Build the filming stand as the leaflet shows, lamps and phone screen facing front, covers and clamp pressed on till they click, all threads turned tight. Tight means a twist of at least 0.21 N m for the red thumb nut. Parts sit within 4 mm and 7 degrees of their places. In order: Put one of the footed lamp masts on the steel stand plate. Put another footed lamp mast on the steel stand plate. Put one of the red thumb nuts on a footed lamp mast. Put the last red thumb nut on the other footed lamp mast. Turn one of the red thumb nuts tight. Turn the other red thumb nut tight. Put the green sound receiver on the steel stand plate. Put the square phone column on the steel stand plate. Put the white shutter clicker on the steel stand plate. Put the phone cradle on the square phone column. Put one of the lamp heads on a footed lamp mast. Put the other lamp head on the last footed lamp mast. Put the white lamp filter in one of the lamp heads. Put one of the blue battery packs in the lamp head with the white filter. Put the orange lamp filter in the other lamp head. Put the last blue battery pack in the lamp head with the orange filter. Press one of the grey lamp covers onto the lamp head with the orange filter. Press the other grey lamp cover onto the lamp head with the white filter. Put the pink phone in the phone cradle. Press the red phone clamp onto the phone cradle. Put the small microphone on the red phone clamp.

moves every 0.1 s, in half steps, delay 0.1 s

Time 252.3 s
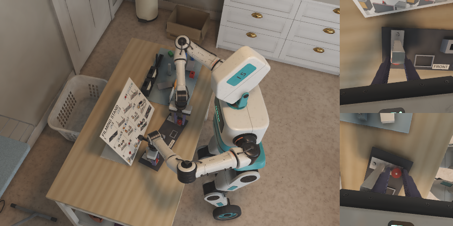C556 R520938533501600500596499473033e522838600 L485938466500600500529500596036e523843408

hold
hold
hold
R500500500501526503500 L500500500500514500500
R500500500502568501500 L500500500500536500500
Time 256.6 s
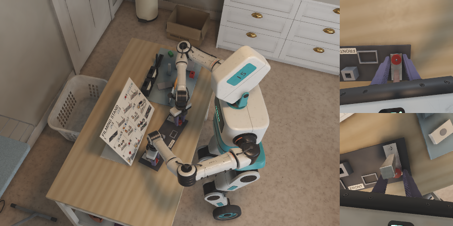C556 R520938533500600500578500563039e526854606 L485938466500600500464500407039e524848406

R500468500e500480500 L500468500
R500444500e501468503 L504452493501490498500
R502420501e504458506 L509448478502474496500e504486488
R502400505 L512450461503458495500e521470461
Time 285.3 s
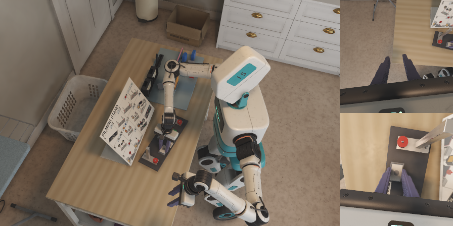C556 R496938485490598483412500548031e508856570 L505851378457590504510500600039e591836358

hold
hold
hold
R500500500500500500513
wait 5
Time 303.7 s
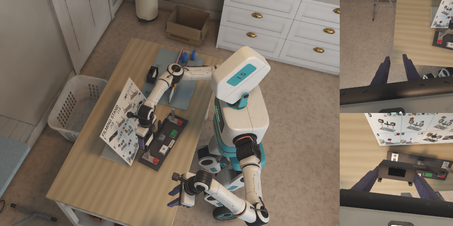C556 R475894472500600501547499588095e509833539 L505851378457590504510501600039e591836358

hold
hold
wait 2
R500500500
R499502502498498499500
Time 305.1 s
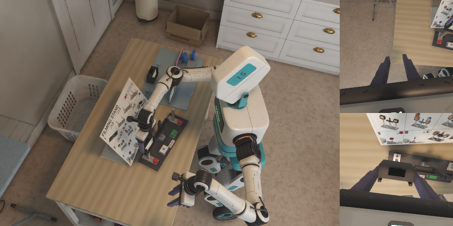C556 R475899472500600499546500589095e509836539 L505851378457590504510500600039e591836358

R500510500
R500510500
R500506500
hold
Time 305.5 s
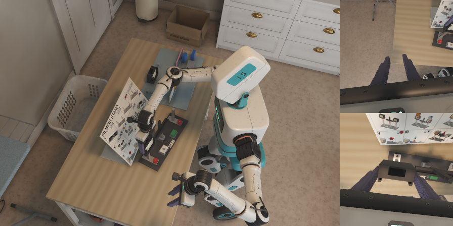C556 R475901472500600499546501589095e508837539 L505851378457590504510500600039e591836358

hold
R500500500
hold
hold
hold
R500500500500500500511
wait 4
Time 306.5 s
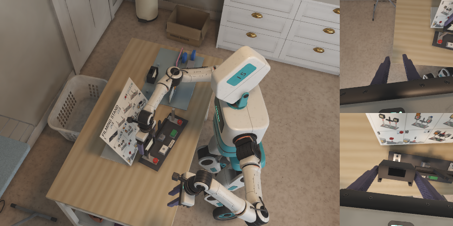C556 R475901472500600499546500589106e508837539 L505851378457590504510500600039e591836358

hold
R500496500
R500478500
R500460500
R500448500
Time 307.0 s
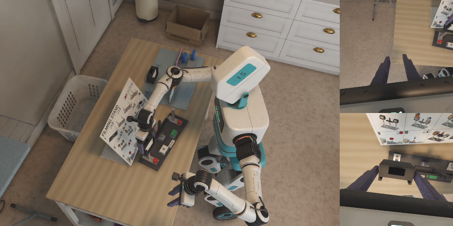C556 R474896472500600499546501589106e509834539 L505851378457590504510500600039e591836358

R501446512
R500454540500498500500
R499470575
R498496604500496500500
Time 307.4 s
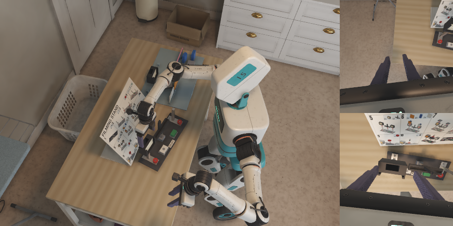C556 R475886481500600499546501589106e509829548 L505851378457590504510500600039e591836358

R499516620
R499524624501496498500
R499524624501494498500
R499526624
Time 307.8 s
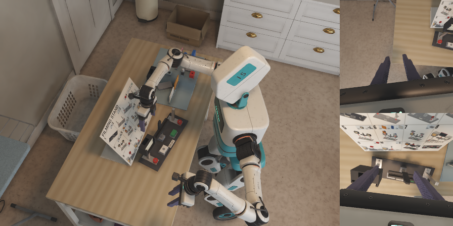C556 R475890507499600499542501591106e510832574 L505851378457590504510500599039e591836358

R499526624503496499500
R500524623503496499500
R498522622501496498500
R497522623501494498500
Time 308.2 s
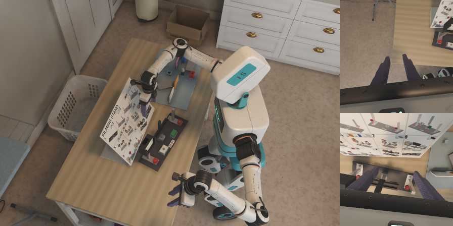C556 R475896535499600499539501592106e519837596 L505851378457590504510500599039e591836358

R499524624
R500524623503496499500
R498522622503496499500e557510561
R498522622500496500500
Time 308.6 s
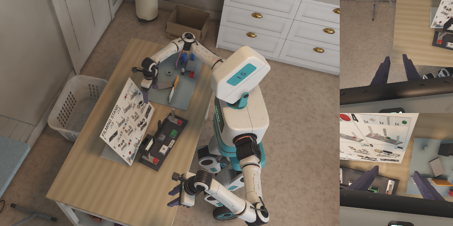C556 R476901562500600500536500593106e532841612 L505851378457590504510500599039e591836358

R498522622500496500500
R500524623502496501500
R497522623502496501500
R497522623502496501500
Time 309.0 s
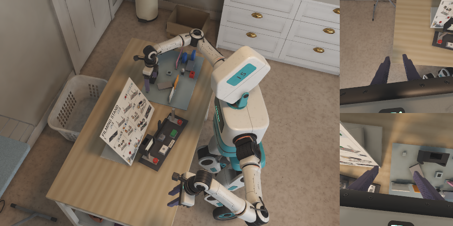C556 R476906589500600499533501594106e544845621 L505851378457590504510500599039e591836358

R498522622500496500500
R500522618503496499500
R498524604503496499500
R500530569502496501500
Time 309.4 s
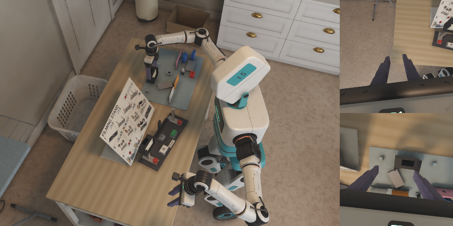C556 R476911615500600499530501595106e550847625 L505851378457590504510500600039e591836358

R499532538
R499518515
hold
hold
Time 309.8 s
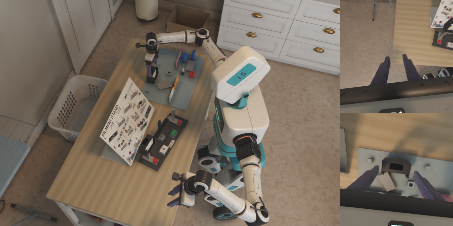C556 R476915620500600500529500596106e551848625 L505851378457590504510500600039e591836358

hold
R501516498
R502532496
R501540498e497502501
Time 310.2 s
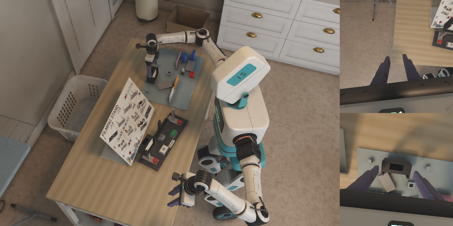C556 R476919619500600500529500596106e551849625 L505851378457590504510500600039e591836358

R500542500e496502500
R500538500e496506500
R500532500500500500460e496506498
R498516499500500500460
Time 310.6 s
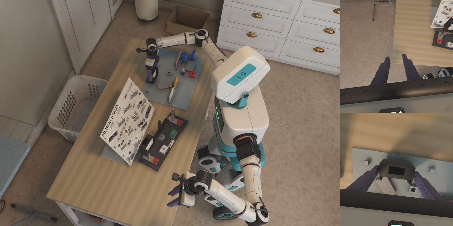C556 R476927619500600500529500596106e551849625 L505851378457590504510500600039e591836358

R501506498500500500460
hold
R500500500500500500460
R500500500500500500490
R500496500500500500490
R500478500500500500490
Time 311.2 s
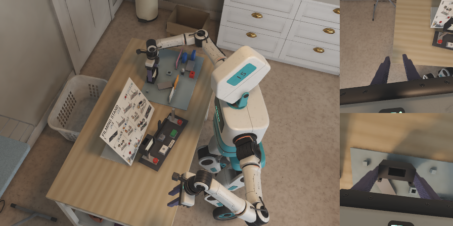C556 R476928619500600500529500596095e551849625 L505851378457590504510500600039e591836358

R501456498
R504436491500502500500
R510426476
R527438440500504500500
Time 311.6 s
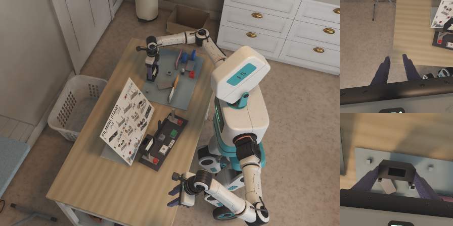C556 R477917618500600500530500595095e552847625 L505851378457590504510500600039e591836358

R543456403498506499500
R550466389498508499500
R552468385499508497500
R552470385499508497500
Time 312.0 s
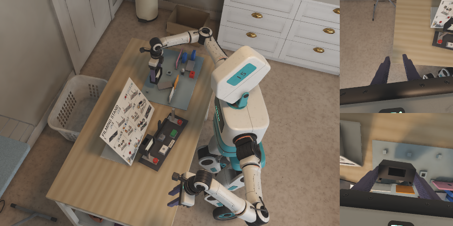C556 R486907597499600501534500594095e555846626 L505851378457590504510500600039e591836358

R550468384498508499500e480486490
R550468384498508499500e471482486
R552468385499508497500e458480477
R552470385499508497500e450478471
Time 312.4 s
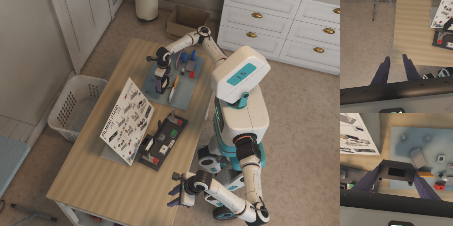C556 R496900572499600501540500592095e548843623 L505851378457590504510501600039e591836358

R550468384496508498500e443474461
R549468386496508498500e439468452
R547474396498508499500
R534494421498506499500
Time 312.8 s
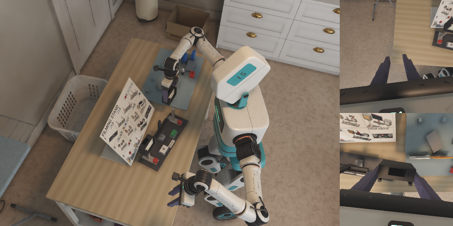C556 R507893547499600501546500589095e535836614 L505851378457590504510501600039e591836358

R521514452
R509514478
hold
hold
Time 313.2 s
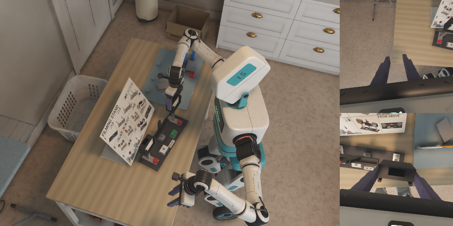C556 R510895538500600500548500588095e531836610 L505851378457590504510501600039e591836358

hold
R500500500
R500502500
R501504498501500498500
R501508498
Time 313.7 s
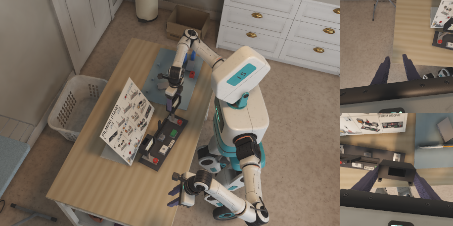C556 R510895538500600500548500588095e531836610 L505851378457590504510500600039e591836358

R500510500
R500510500
R500510500
R500512500
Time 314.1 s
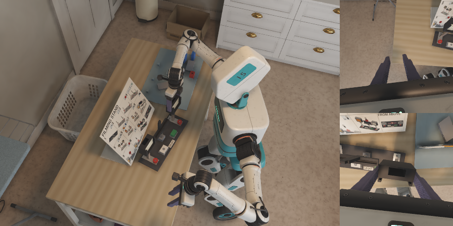C556 R510898538500600500548500588095e531837610 L505851378457590504510500600039e591836358

R500512500
R500510500
R500510500
R500510500
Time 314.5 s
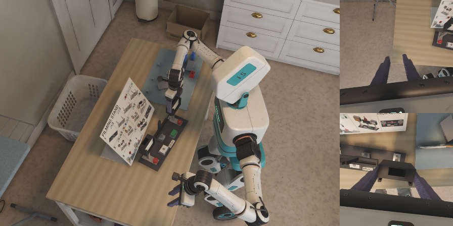C556 R510900538500600500548500588095e531838610 L505851378457590504510500600039e591836358

hold
hold
hold
R500500500
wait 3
R500500500500500500511
hold
hold
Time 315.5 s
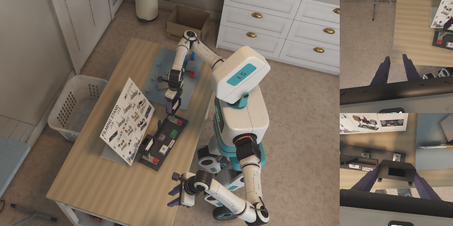C556 R510901538500600500548500588095e531838610 L505851378457590504510500600039e591836358

hold
hold
hold
R500494500
R500478500
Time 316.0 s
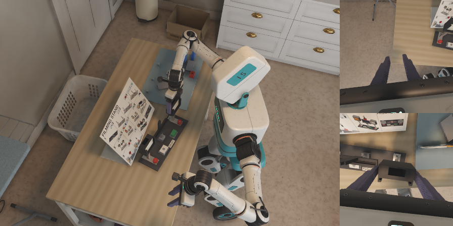C556 R510901538500600500548500588106e531838610 L505851378457590504510500600039e591836358

R499462502
R499452502
R499452515500498500500
R497466556500494500500
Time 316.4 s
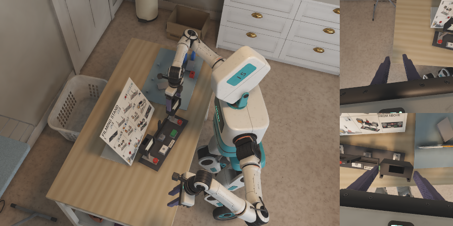C556 R510892539500600500547500588106e532835611 L505851378457590504510500600039e591836358

R493482595500488500493
R490492615500484500500
R489496622500484500500
R489500622502484501500
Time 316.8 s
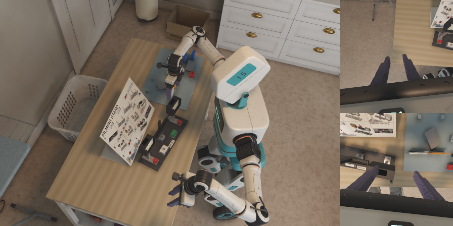C556 R509888560500600499539501592106e549840624 L505851378457590504510500599039e591836358

R493518610502484501500
R493560577502488501500
R494598544
R497614519
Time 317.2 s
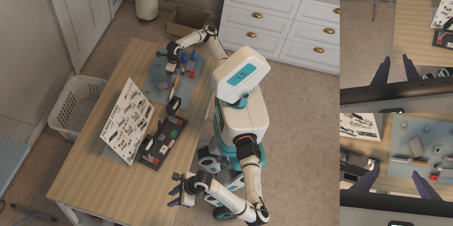C556 R508897580500600499529501596099e564846629 L505851378457590504510500599039e591836358

R500606504
R500582500
R500554500
R500526500
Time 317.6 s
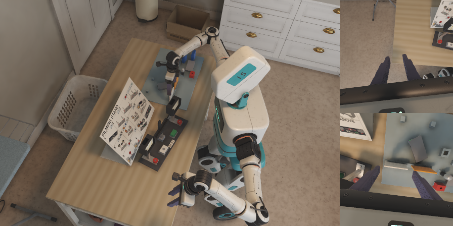C556 R508917581500600500529500596099e565849630 L505851378457590504510500600039e591836358

hold
hold
R499514497500498500500
R500528496
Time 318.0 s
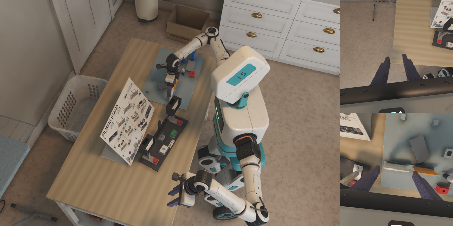C556 R508919581499600500529500596099e565849630 L505851378457590504510500600039e591836358

R501532498
R500528500500500500460
R500516500500500500460
R500506500500500500460
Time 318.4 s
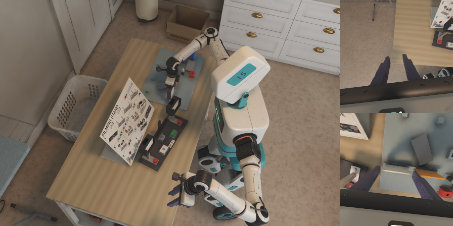C556 R508926581500600500528500596099e564850630 L505851378457590504510500600039e591836358

hold
R500500500500500500460
R500500500500500500490
R500496500500500500490
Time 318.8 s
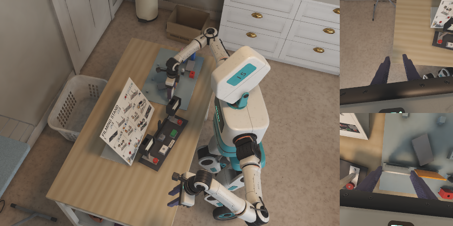C556 R508926581500600500528500596086e565850630 L505851378457590504510500600039e591836358

R500478500500500500490
R500458500
R500434500
R500414500
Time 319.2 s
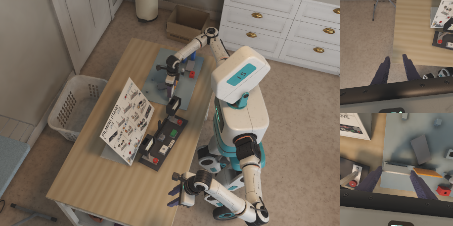C556 R508917581500600500528501596086e565849630 L505851378457590504510500600039e591836358

R501396498
R502386492501502498500e478476494 Le502500501
R505384476501504498500
R506388456501506498500
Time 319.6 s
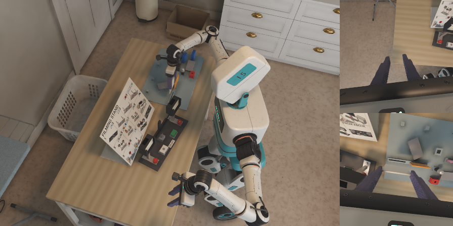C556 R508893579499600500530501595086e561844629 L505851378457590504510501600039e591836358

R511402432501508498500
R514416413501510498500
R515436398500514500500e425448452
R516456390498516499500e429446445
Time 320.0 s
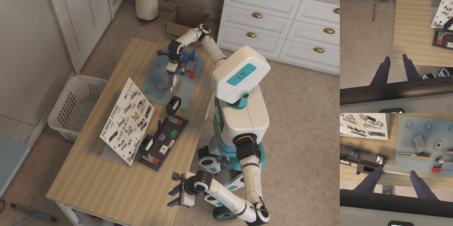C556 R511874561499600501538500593086e546835621 L505851378457590504510501600039e591836358

R518480386498514499500e432454440
R516502390498514499500e437464438
R512520421498510499500
R506530456
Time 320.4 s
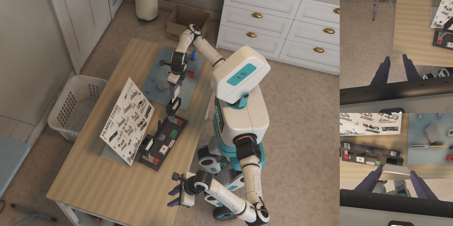C556 R514873539500600501547499588086e532826608 L505851378457590504510500600039e591836358

R503524481496502500500
hold
hold
hold
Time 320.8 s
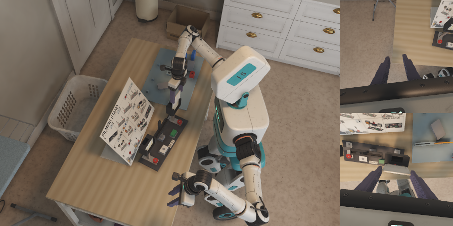C556 R514876536500600499548501588086e531827608 L505851378457590504510500600039e591836358

hold
R498502499503500499500
R499504497
R499506497
R500508500
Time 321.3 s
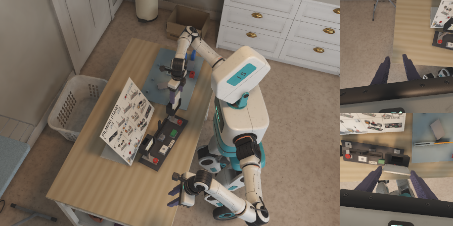C556 R514877536500600501548499588086e530827607 L505851378457590504510500600039e591836358

R499512502
R500512500
R500510500
R500510500
